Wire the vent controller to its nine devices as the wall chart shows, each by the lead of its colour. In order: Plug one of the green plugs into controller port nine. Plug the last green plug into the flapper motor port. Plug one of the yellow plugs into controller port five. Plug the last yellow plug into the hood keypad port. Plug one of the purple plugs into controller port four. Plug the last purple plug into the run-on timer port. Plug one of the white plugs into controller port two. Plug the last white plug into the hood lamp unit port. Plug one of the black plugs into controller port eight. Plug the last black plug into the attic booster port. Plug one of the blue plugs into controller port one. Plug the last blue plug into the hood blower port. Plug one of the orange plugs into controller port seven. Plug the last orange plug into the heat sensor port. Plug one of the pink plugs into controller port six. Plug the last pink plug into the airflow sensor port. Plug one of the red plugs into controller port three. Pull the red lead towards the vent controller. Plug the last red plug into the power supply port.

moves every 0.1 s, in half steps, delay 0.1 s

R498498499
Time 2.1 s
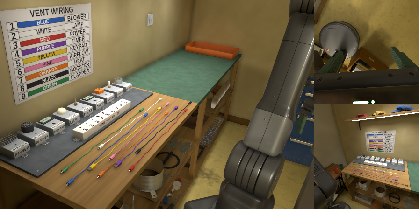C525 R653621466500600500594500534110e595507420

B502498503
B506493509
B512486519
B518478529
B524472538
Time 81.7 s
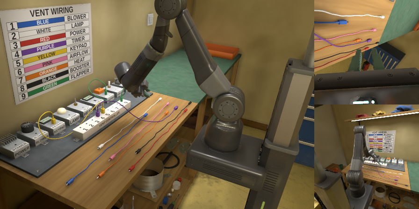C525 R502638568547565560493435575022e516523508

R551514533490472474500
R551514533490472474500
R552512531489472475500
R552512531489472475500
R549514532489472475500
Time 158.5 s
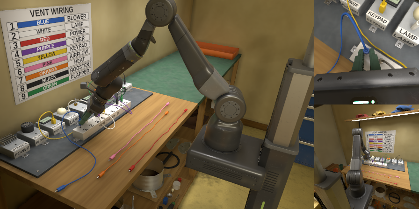C525 R426655512443581487480501598012e507528500

R502512501
R502514501
R502516501
R502520501
R503524499
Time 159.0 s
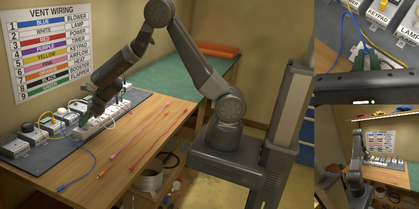C525 R426657512443581487480501598012e506530501

R503526499
hold
R502518501
R502512501
R503504499
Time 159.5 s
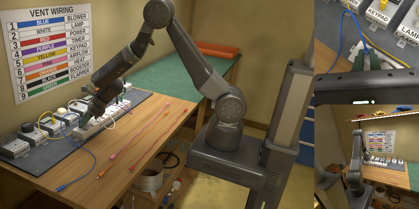C525 R426658512442580487480501598012e505530501

R503500499
R503498499
hold
hold
hold
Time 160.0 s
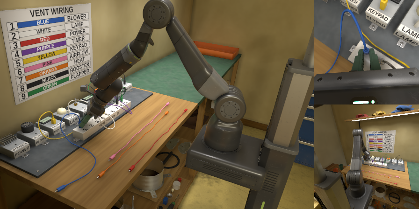C525 R426658512443581487480501598012e506530500

R502500501500500500511
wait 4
R503500499
hold
hold
hold
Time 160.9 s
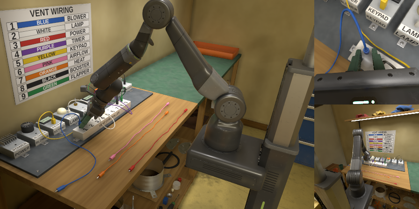C525 R426659512443582487480501598023e505530500

R510488502
R518474504
R532454507
R544438510
R550424511498504499500
R549420508495506496500
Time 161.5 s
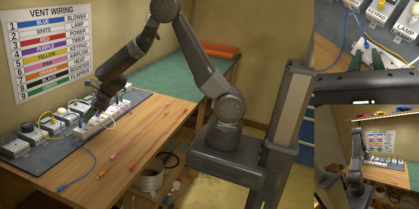C525 R434648514443581487480501598023e517520500

R543420501488512493500
R534426491482518490500
R524440480480522487500
R517458470478524486500
R509476460478526486500
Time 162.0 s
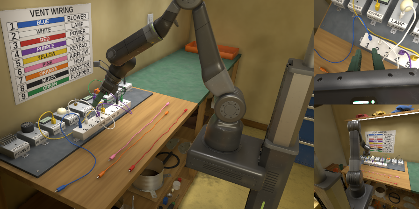C525 R443629512448584484496516599023e533511496

R503490453476526485500
R498498449476526485500
R498502449476526485500
R501504448474526484500
R501508448474528484500
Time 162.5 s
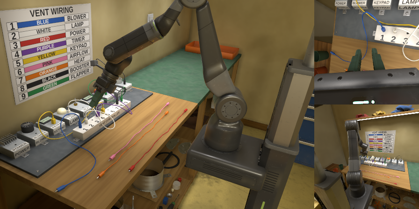C525 R442628499455586477523536591023e532511492

R500510450476528485500
R500512450476526485500
R500514450473526486500
R499516452475526487500
R499516452476526485500
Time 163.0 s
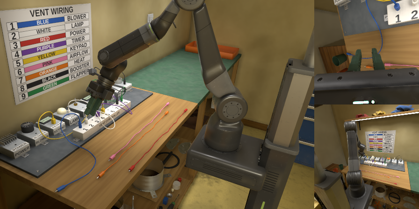C525 R442631486460586468550550571023e528513489

R499516452476526485500
R499516452474526484500
R499516452474526484500
R499516452476526485500
R499516452475528487500
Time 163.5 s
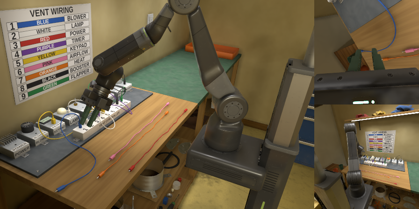C525 R441636472463583458572554544023e522516486

R499516452475528487500
R498516454476526485500
R498514454476526485500
R498516454473526486500
R499516452473526486500
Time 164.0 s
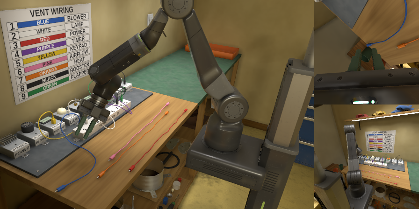C525 R440641460462578450586550512023e517520483

R498516454476526485500
R500516456476526485500
R498518460476526485500
R498522464474526484500
R498524469473528486500
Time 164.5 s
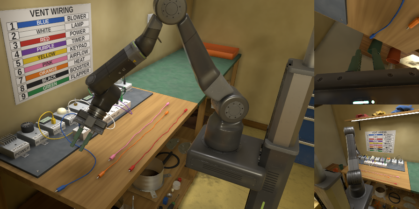C525 R438646448459571442591537480023e511524480

R500528474475528487500
R501530478476526485500
R500532480476526485500
R497532481475526487500
R499530482475526487500
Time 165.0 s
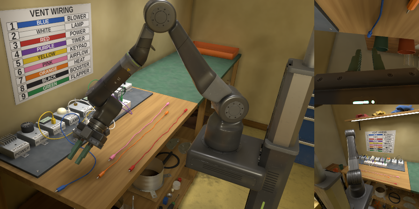C525 R437655441452563438586517451023e503532480

R500528485478524486500
R500520489482518490500
R501512492489510495500
R502506496495504498500
hold
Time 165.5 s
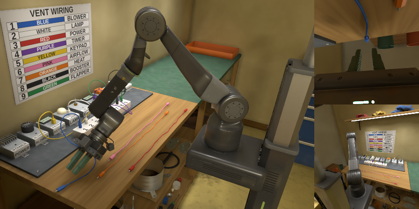C525 R437661437448558437577500436023e498537480

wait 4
R504496502
hold
hold
hold
R497506492
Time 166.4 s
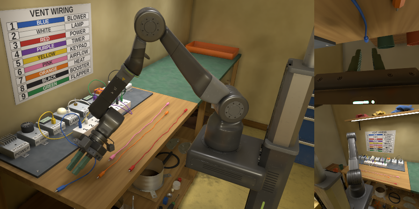C525 R437661437448558437577500436023e498537480

R488514482
R478522471500502500500
R474528465
R476530470
R485530480
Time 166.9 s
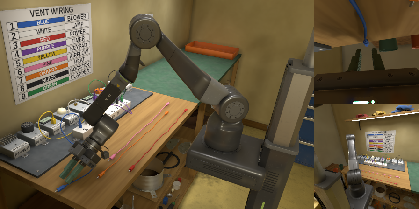C525 R431667430447558437576500436023e493544475

R493524490
R498514495
R501506498
hold
hold
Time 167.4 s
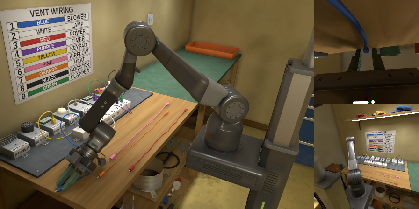C525 R430671429447558438576500435023e490548474

R502498501499500502477
hold
R504498502500500500500
hold
hold
R502498501
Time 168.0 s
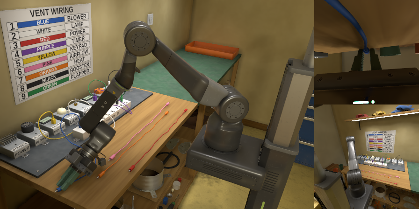C525 R430671429447557437576500435012e490548474

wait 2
R502490501
R501478503
R499458506504496502500
R495442511508494501500
R490432518516488503500
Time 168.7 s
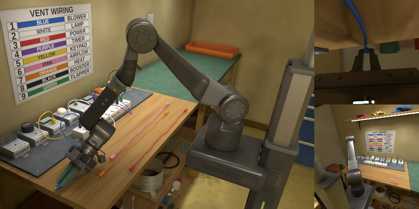C525 R429665429448558437578502437012e495542475

R488432523522484505500
R484438526525480507500
R484444528528480506500
R483452530528478506500
R485458529530478507500
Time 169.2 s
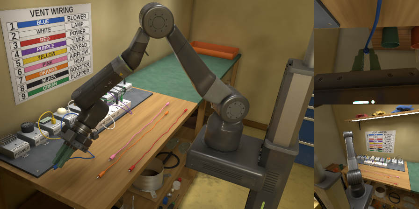C525 R425648437456570444587518455012e506530473

R485462529530476507500
R486460527530476507500
R485464529530476507500
R483464530531478509500
R482468531531478509500
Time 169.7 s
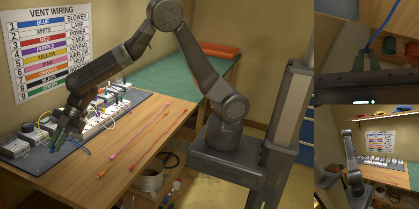C525 R421640443463581454593531479012e510526472

R481470533530476507500
R480476537530476507500
R477480538530478507500
R476484540530478507500
R475488542530476507500
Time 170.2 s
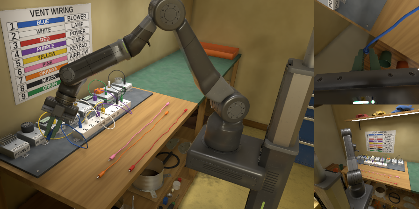C525 R414633453466589470592538509012e510526472

R472490544529476508500
R471492546529476508500
R471492546530476507500
R472492544530478507500
R471492546530478507500
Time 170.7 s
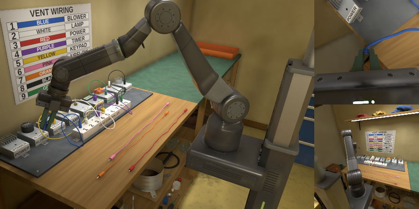C525 R406631466465593489583536542012e507529472

R471490546529476508500
R471490546529476508500
R472490544530478507500
R470492544530478507500
R470494544529476508500
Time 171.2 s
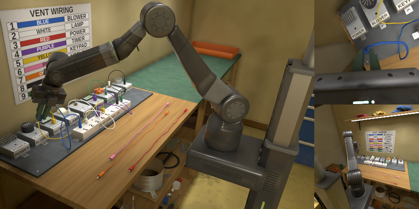C525 R398629477461592505571527565012e503533473

R469500545529476508500
R469510545527478508500
R470524544525480507500
R470534544525482507500
R472544540524482506500
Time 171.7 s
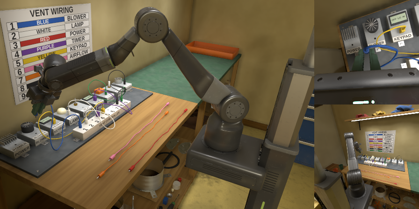C525 R389633488453587518554512583012e497539475

R475552537520484504500
R480556531515488505500
R486556522509492504500
R494552513505496502500
R499546506
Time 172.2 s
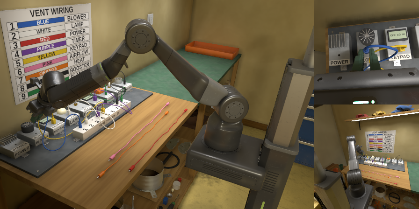C525 R383648496449582525544501590012e489549477

R501532503
R502522501
R504508502
hold
R504498502
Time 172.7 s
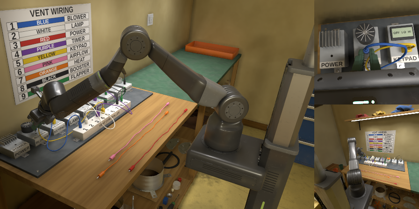C525 R383655497448582526544500590012e487552477

hold
hold
hold
R503504499500498500500
R503508499498498499500
R503510499
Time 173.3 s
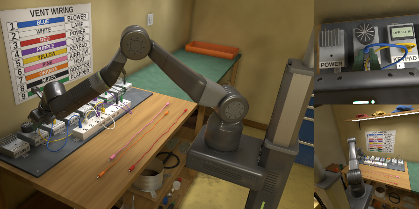C525 R383656496448582525544500590012e487553477

R502508501
R504510500
R502512501500500500500
R502516501
R503520499
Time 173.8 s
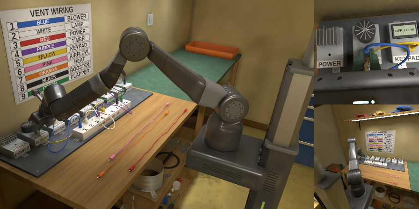C525 R383658496448582525544500590012e486554477

R504522500
R504526500
R504522500
hold
R504512500
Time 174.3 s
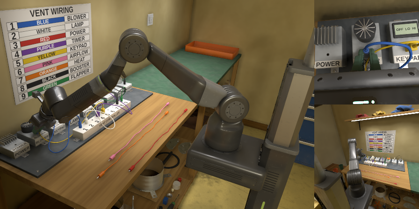C525 R383659496447581525544500590012e486555477

R502504501
R502500501
R502496501
hold
hold
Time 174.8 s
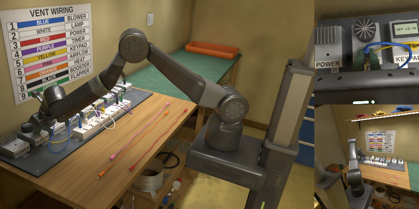C525 R383659496449582525544500590012e486555477

R503498499
R503500499500500500511
hold
hold
hold
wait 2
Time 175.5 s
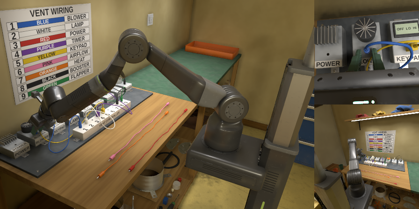C525 R383659496449582525544500590023e486555477

R509488500
R518474495
R532452488
R540434483
R546422481496502498500
R546416479493506497500
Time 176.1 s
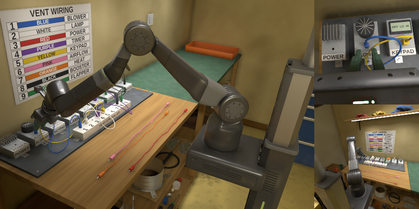C525 R390649493449582525544500590023e494543476

R546414481485512495500
R546418481479516493500
R548434480474518491500
R551452479472520490500
R558472477470522489500
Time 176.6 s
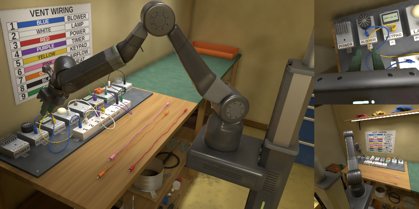C525 R402629487456588516555513583023e508528476

R563488475470524489500
R565496476470524489500
R565500476468522488500
R567504477468522488500
R565506476468524488500
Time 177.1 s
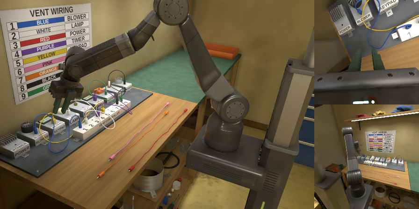C525 R418627481466594498573527563023e517520478

R563510475468524488500
R562516477470522489500
R560520478470522489500
R560522478468522488500
R558526477468522488500
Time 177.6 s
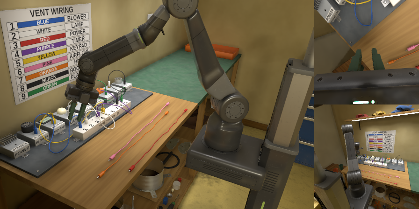C525 R434631474473594478587534537023e522517481

R558528477470522489500
R557528479470524489500
R555528478468524488500
R555528478468522488500
R555528480470522489500
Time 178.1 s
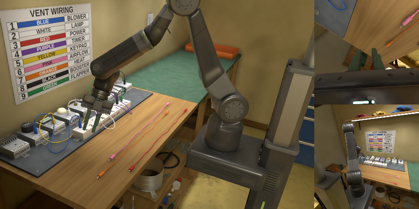C525 R448639468475587457595531507023e523516484

R550528480470522489500
R546532481468522488500
R540536483467522490500
R534536487469524491500
R529538489470524489500
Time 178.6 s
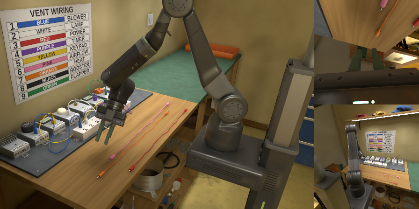C525 R460648462471575440596521480023e517520490

R525542489468522488500
R519544491470520489500
R516540494471520492500
R513528495479516493500
R510516498486510496500
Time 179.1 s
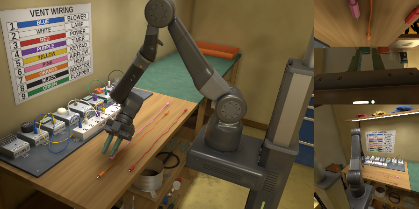C525 R465659460464560428590503457023e504532498

R505506498
hold
R502500501500500500500
hold
hold
hold
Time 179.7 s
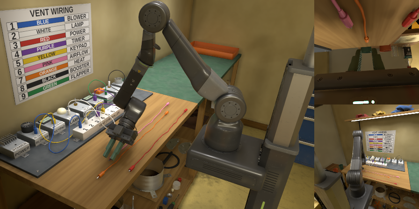C525 R466661459463557427589500455023e502533500

R503500499
hold
hold
R503498499
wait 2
R499504493
R494510484
R488516473
R484520467500498500500
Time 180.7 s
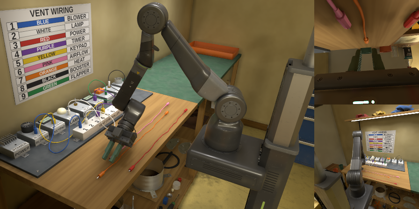C525 R464663456463557427589500455023e500536497

R485524465
R488524468
R493524477
R497522488
R498516495
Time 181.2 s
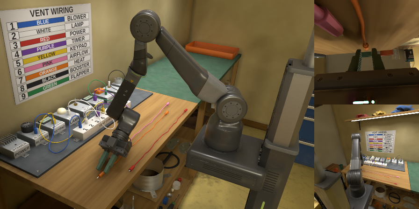C525 R461670449464558427590500456023e494542493

R501510498
R503504499
hold
hold
R502498501498500499477
hold
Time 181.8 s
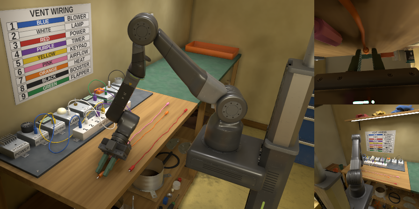C525 R460671449464557426590500456023e493544492

R502500501500500500500
hold
hold
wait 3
R502490501
R501478503
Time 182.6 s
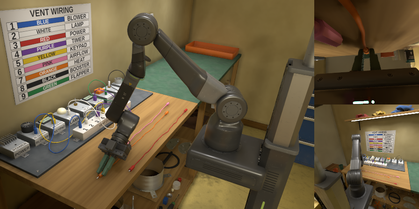C525 R460671449464557426590500455012e493543493

R501458512506498501500
R501442522511496500500
R500432539518492499500
R500432555528490497500
R499438567532488497500
